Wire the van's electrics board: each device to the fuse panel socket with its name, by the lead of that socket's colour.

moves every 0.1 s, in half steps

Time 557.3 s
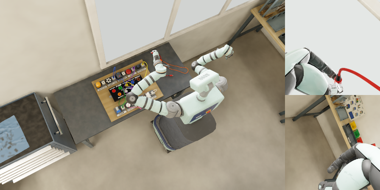C570 R726908491516597480579500561011t513523604i513555605m505537562e654917470 L550866468485574566527567431001t510470604i513451606m506462552e511867372

L423576495482504473500e490520434
L425576497485502472500e493518442
L425576497486500471500
L425576497486500471500
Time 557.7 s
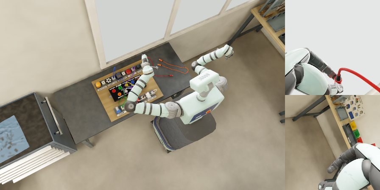C570 R726908491516597480579500561011t513523604i513555605m505537562e654917470 L533884467504583556538551423001t510470604i513451606m506462552e509871358

L425576497487500469500
L425576497489498468500
L426576495489496468500
L425578494490496469500
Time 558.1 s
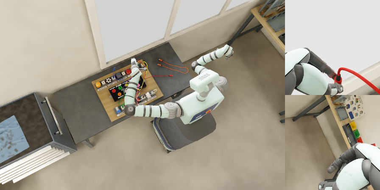C570 R726908491516597480579500561011t513523604i513555605m505537562e654917470 L516902467524584548549532419001t510470604i513451606m506462552e509875353

L423578495491494468500
L426578495491492468500
L429582495491492468500
L436584496494492468500
